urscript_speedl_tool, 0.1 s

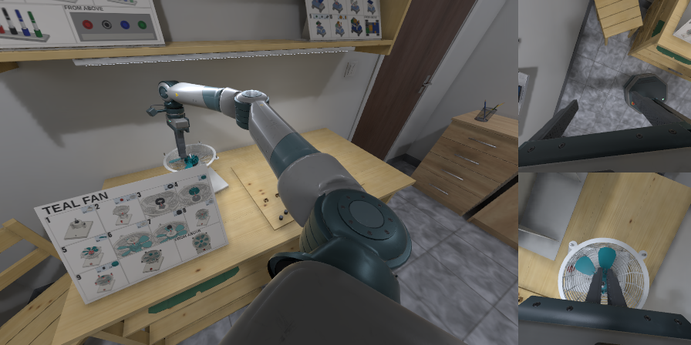R -343 438 644, -8 99 -14, -64 6 77, 11. L -567 220 -341, 0 100 0, 56 0 83, 128. Base. Head -56 40. Camera 606, 0 64 76, 100 0 0

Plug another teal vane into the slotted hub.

speedl(in_tool([-0.008, 0.008, 0.019, -0.12, -0.04, 0.34]), a=5) # right
rq_move(255) # right
speedl(in_tool([0.000, 0.000, 0.000, 0.00, 0.00, 0.00]), a=5) # left
rq_move(0) # left
set_base([0.000, 0.000, 0.00])
set_head([0.00, 0.00])
